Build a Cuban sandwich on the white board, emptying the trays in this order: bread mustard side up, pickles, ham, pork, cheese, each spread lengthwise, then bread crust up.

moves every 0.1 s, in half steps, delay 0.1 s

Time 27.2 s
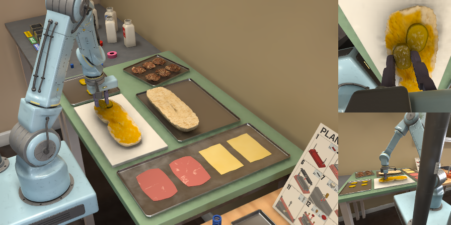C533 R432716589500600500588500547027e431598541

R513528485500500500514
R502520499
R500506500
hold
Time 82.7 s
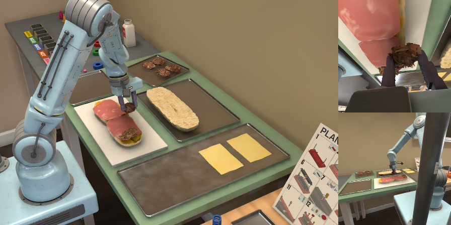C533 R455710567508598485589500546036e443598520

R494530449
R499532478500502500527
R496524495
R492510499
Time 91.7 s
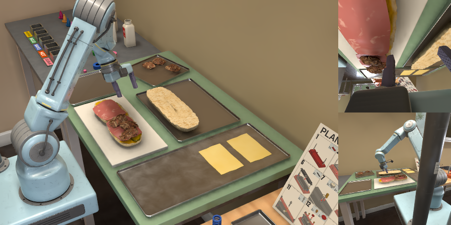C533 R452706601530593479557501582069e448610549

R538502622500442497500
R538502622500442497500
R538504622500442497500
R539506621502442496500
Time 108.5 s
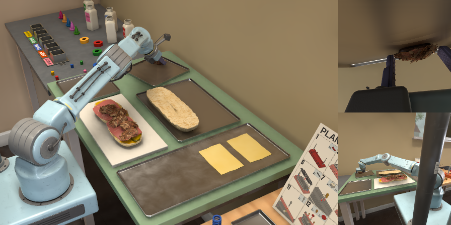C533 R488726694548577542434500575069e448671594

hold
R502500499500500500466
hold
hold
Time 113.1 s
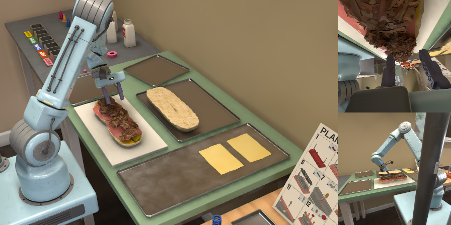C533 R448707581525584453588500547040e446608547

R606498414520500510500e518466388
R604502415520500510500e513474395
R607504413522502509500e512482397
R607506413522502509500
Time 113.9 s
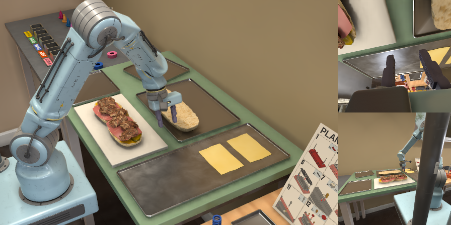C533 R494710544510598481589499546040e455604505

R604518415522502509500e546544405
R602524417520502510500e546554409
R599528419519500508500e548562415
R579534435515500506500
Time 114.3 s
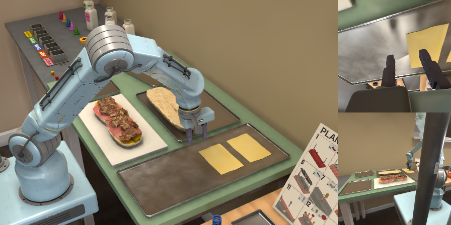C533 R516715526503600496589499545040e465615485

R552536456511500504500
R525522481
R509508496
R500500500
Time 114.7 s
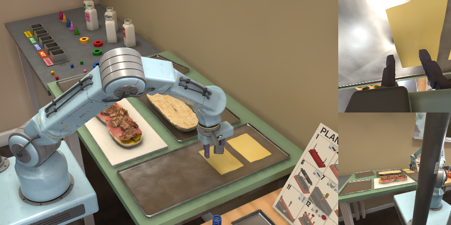C533 R523720520501600501589499545040e470622479

hold
R500502500
R500516500500494500500
R500530500500488500500
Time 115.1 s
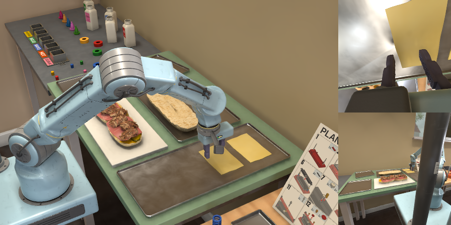C533 R523721520501600501588499547040e470622479

R499534498500488500500
R500528500
R500516500500498500500
hold
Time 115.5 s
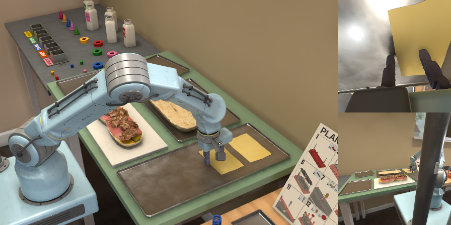C533 R523727520501600501586499552040e473625479

hold
hold
hold
R502502499
R502506499
R500500500
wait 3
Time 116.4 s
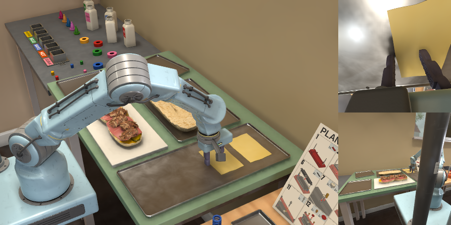C533 R523727520501600501586499552040e473625479

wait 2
R500500500500500500466
R500502500
R500504500
hold
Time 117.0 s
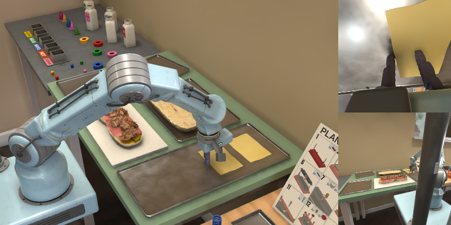C533 R523727520501600501586498552023e473625479

R499504498
hold
hold
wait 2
R497488500498500501508
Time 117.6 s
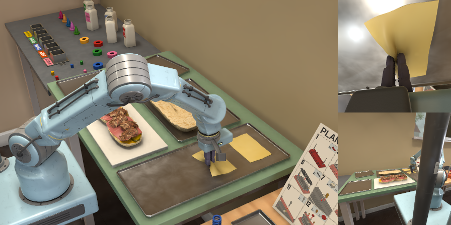C533 R524727520501600501586498552005e473625479

R499470506
R503450523
R505438539
R505428549
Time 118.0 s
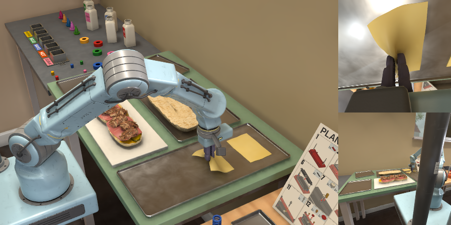C533 R524719523501600501586499552005e470621482

R506426551
R505436546
R504448538
R502472519
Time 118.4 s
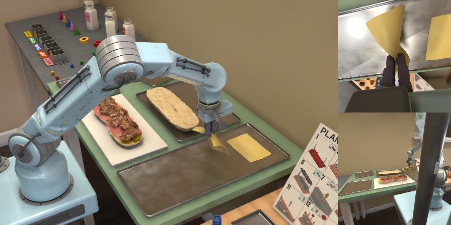C533 R525705533501600500586499552005e467616488

R500490507
hold
R500500500
hold
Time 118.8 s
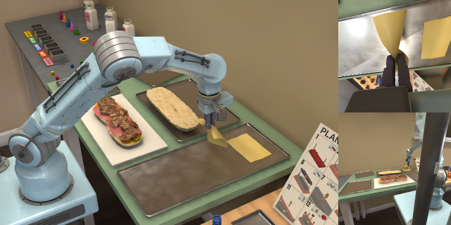C533 R525702535501600500586499552005e467616489

hold
hold
hold
hold
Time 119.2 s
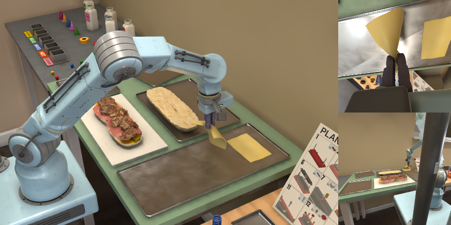C533 R525702535501600500586499552005e467616489

R479484519502500499500
R454468542504500495500e469470509
R427464566504500492500e456458518
R408474580504502492500
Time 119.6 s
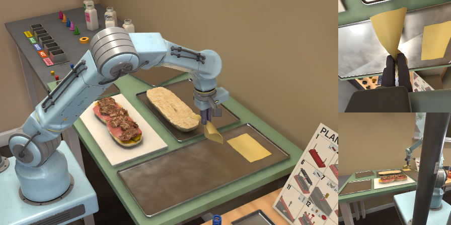C533 R518698541504600502586496552005e461610491

R398480590506502491500
R396484592506502491500
R397488589507504492500
R396492592507504492500
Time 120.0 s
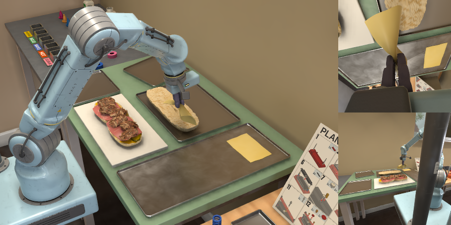C533 R496694560511599506586488550005e449600501

R397494589506502491500e456476551
R396496592506502491500
R397500589506502491500
R397506589506502491500
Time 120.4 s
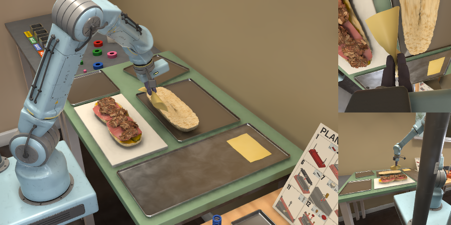C533 R474693579518598510586480547005e439595514

R400516584504502492500
R409528572504502495500
R423542534
R436548491
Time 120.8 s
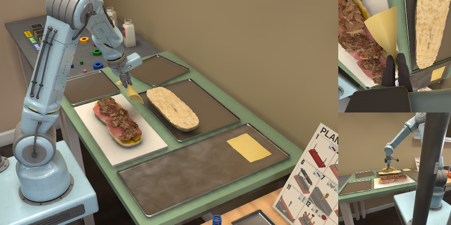C533 R453697595523597512585474546005e435596527

R439546469
R437542467e481496515
R441542469e486500518
R452538474500502500531e490502523
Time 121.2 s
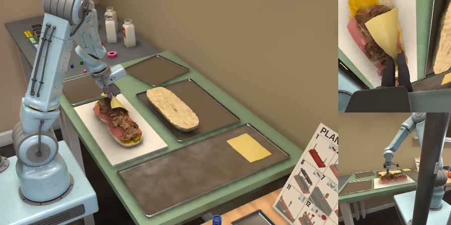C533 R440707589523597512585474546005e431595531

R463524481
R471508485500500500500
R475500487
R477500487
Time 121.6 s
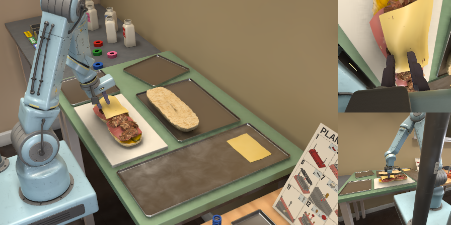C533 R432711585523597512585474545034e427594533

R487500493
hold
R500500500
hold
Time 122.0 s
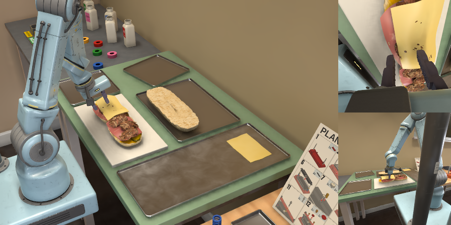C533 R430711583523597512585474545036e426594532

R500500500
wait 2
R503484500
R512468496500500500504
R543466480498500501500
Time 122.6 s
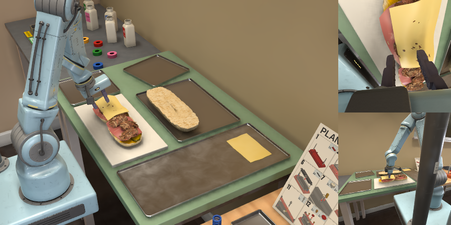C533 R431708583523597512585474545039e424592529

R577476466498500504500
R603488457498500507500
R614494451498500507500
R618500447496502505500
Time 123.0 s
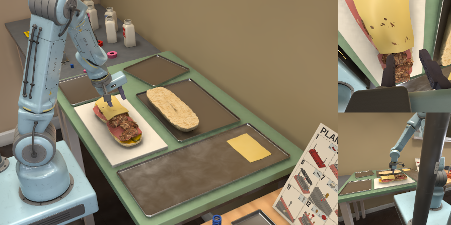C533 R451704575519598511586478546040e429592518

R618502447496502505500e567520449
R618504447495500506500
R620506446495500506500
R617508449496500505500
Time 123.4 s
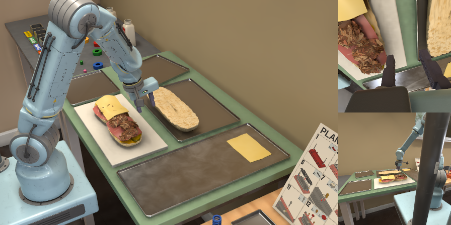C533 R476705564514599507588484545040e444597508

R617510449496500505500
R618512447496500505500
R617512449496502505500
R617514449496502505500
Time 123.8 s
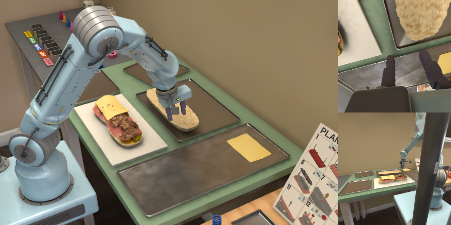C533 R502708553509599505589489545040e458607499

R615516450498500507500
R615518453498500507500e564564471
R615520450496502505500e564568479
R614526451496500505500
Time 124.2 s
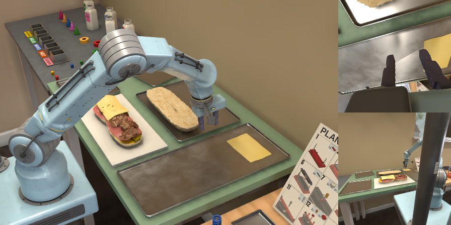C533 R527712542504600503589495545040e472620493

R608530453496500505500
R583536464
R556534478498500501500
R527520489
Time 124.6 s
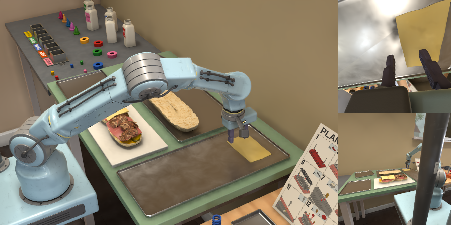C533 R546719534501600501590499545040e483634493

hold
hold
hold
R503516500
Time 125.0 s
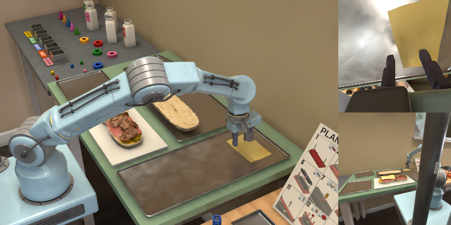C533 R547720534501600500589499545040e483635493

R504532502
R504536502
R501528502
R500514500
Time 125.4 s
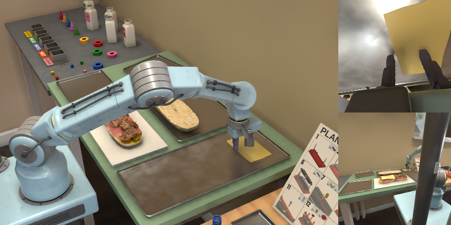C533 R547726534501600500589499545040e486638494

hold
R500500500
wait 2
R500502500
R500506500
R500508500
R500500500
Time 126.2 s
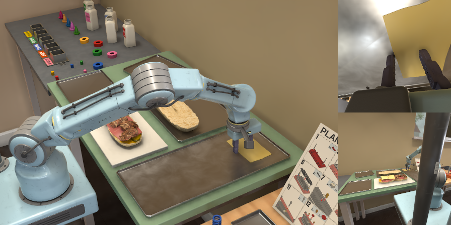C533 R547727534502600501589498545040e486639494

hold
hold
hold
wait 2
R499502498500500500466
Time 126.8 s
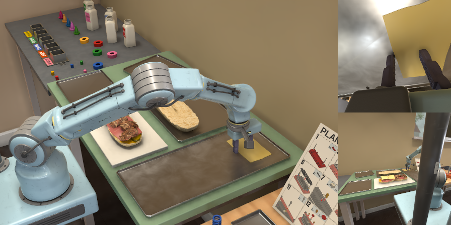C533 R547727534501600501589499545040e486639494

R499504498
hold
hold
hold
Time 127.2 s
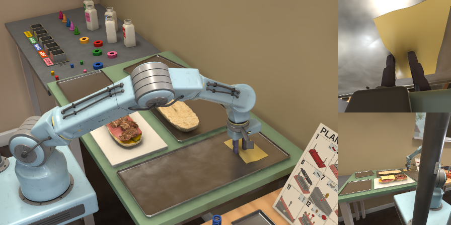C533 R547727534502600501589498545009e486639494

hold
hold
hold
R498490501498500501507
R501472504
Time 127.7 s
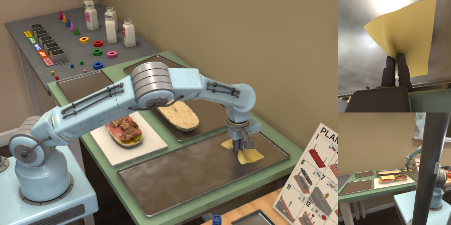C533 R547726534501600500589499545004e486638494

R505450516500500500500
R509438526
R512428536
R514424537
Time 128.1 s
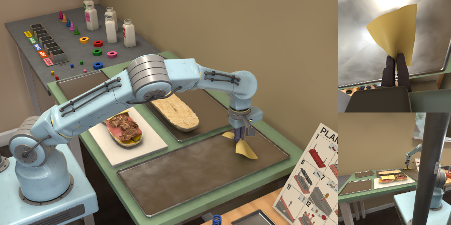C533 R549714539501600500590499545004e484634498

R513432533
R509450526
R507472515
hold
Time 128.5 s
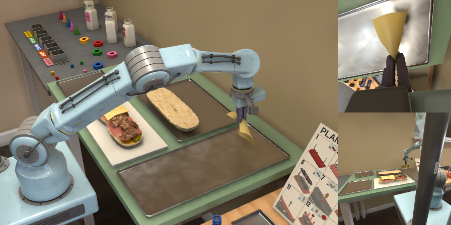C533 R551702545501600500589499545004e482632504

hold
hold
hold
hold
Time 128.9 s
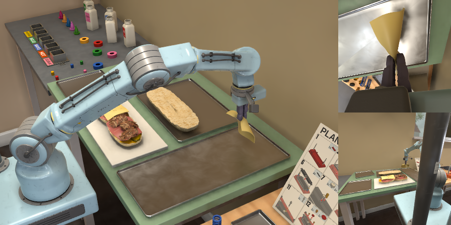C533 R551702545501600500589499545004e482632504

hold
hold
hold
R480488503502512499500
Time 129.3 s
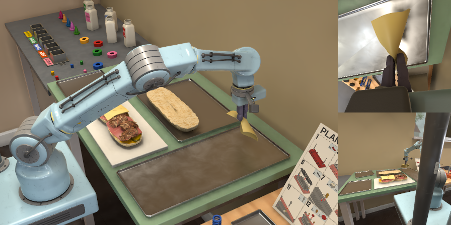C533 R551702545501600500589499545004e482632504

R460476503502528499500
R442472504500544497500e458448484
R434480505500556497500
R429486506502562496500
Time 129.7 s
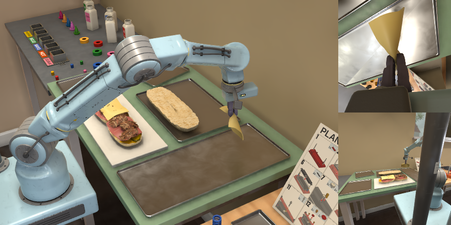C533 R540698545504600500599496516004e474621501

R428488505501564494500
R428490505499564496500
R426490509498564497500
R428492507498564497500
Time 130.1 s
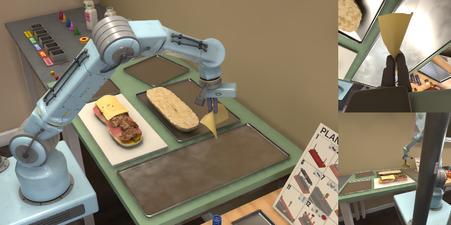C533 R524695546507600498595492469005e461609504

R429494506498564497500
R428494505498564497500
R426494506496564498500
R426494506496564498500e450472520
